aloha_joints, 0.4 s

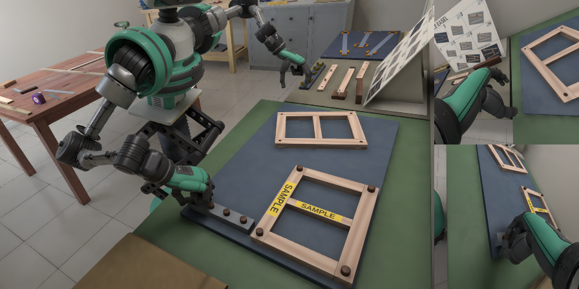R joints -26 40 54 121 86 -87 -48, 321 -438 34, 0 -1 -100, 76 65 -1, 4, tips 18 32 107, 18 59 109, 6 43 74, -10 40 66, -21 39 60. L joints 119 68 -114 137 52 -67 92, 460 164 92, 4 -18 -98, -98 -18 -1, 64, tips 15 -7 124, 24 -86 125, 7 -86 125, -10 -41 66, -21 -39 60. Torso joints 190. Base. Camera 604 -828 519, -38 73 -56, 92 37 -13
[2.085, 1.192, -1.984, 2.393, 0.907, -1.163, 1.608, 0.67, 0.015, -0.007, 0.124, 0.024, -0.086, 0.125, 0.007, -0.086, 0.125, -0.010, -0.041, 0.066, -0.021, -0.039, 0.060, -0.457, 0.696, 0.935, 2.115, 1.505, -1.523, -0.842, 0.04, 0.018, 0.032, 0.107, 0.018, 0.059, 0.109, 0.006, 0.043, 0.074, -0.010, 0.040, 0.066, -0.021, 0.039, 0.060, 0.190, 0.000, 0.000, 0.000]

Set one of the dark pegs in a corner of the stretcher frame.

[2.085, 1.192, -1.984, 2.393, 0.907, -1.163, 1.608, 0.67, 0.016, -0.007, 0.124, 0.024, -0.086, 0.125, 0.007, -0.086, 0.125, -0.010, -0.041, 0.067, -0.021, -0.039, 0.059, -0.453, 0.705, 0.948, 2.121, 1.515, -1.536, -0.828, 0.00, 0.018, 0.039, 0.103, 0.020, 0.051, 0.104, 0.006, 0.043, 0.069, -0.010, 0.040, 0.061, -0.020, 0.040, 0.055, 0.190, 0.000, 0.000, 0.000]
